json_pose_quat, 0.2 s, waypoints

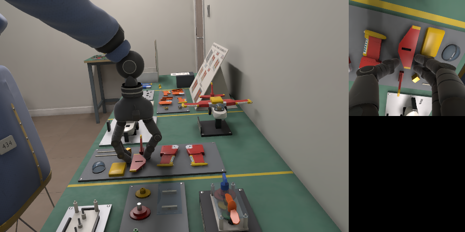R 561 -68 23, -3 0 -100, -98 -19 3, 35, tips 0 -30 176, 15 28 178, -15 28 178. Base. Camera 728 -858 398, -6 95 -32, 100 4 -6
{"arm": {"position": [0.561, -0.068, 0.023], "rotation": [0.010, 0.772, -0.635, -0.009], "gripper": 0.035, "thumb": [0.000, -0.030, 0.176], "index": [0.015, 0.028, 0.178], "middle": [-0.015, 0.028, 0.178]}, "base": [0.000, 0.000, 0.000]}

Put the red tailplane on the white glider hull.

{"arm": {"position": [0.560, -0.068, 0.021], "rotation": [0.009, 0.773, -0.635, -0.006], "gripper": 0.024, "thumb": [0.000, -0.022, 0.175], "index": [0.015, 0.021, 0.177], "middle": [-0.015, 0.022, 0.177]}}
